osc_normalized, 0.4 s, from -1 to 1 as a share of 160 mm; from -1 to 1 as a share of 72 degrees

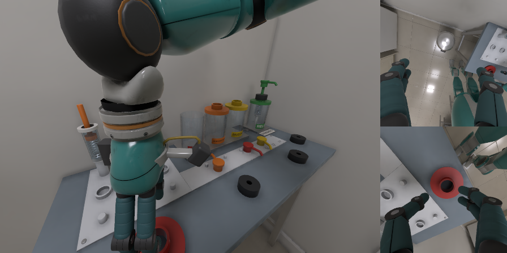R 306 -113 84, -1 0 -100, -72 70 0, 57, tips 0 -37 145, 12 36 147, -12 36 147. L 490 290 369, 0 0 -100, 0 -100 0, 126, tips 0 75 145, 12 -74 147, -12 -74 147. Base. Head -45 24. Camera 174 -65 292, 65 -64 -41, -70 -71 0

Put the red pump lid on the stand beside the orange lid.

[-0.034, 0.029, -0.118, 0.000, 0.000, 0.000, 0.09, 0.000, 0.000, 0.000, 0.000, 0.000, 0.000, 0.000, 0.000, 0.000, 0.000, 0.000, 0.000, 0.000, 0.000, 0.000, -1.00, 0.000, 0.000, 0.000, 0.000, 0.000, 0.000, 0.000, 0.000, 0.000, 0.000, 0.000, 0.000, 0.000, 0.000]
